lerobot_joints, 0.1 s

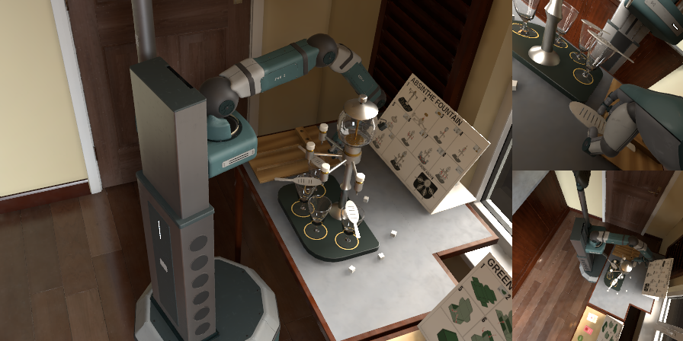R joints 7 73 67 77 -169, 526 -76 55, -3 -12 -99, -96 27 0, 17, tips 17 24 107, 17 68 109, 7 44 65. Torso joints 706. Base. Camera -677 -1142 1415, 45 58 -67, 81 -59 4
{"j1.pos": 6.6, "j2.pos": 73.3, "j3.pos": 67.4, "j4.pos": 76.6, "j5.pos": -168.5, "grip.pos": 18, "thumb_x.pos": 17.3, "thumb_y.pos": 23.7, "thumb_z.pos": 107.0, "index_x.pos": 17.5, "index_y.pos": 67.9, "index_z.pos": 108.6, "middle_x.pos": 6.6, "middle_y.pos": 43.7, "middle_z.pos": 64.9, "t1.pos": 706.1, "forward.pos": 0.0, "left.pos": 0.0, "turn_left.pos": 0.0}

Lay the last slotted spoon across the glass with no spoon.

{"j1.pos": 5.6, "j2.pos": 70.1, "j3.pos": 72.0, "j4.pos": 73.0, "j5.pos": -162.3, "grip.pos": 2, "thumb_x.pos": 17.4, "thumb_y.pos": 26.9, "thumb_z.pos": 105.9, "index_x.pos": 18.2, "index_y.pos": 63.1, "index_z.pos": 106.9, "middle_x.pos": 6.6, "middle_y.pos": 43.7, "middle_z.pos": 65.7, "t1.pos": 706.2, "forward.pos": 0.0, "left.pos": 0.0, "turn_left.pos": 0.0}
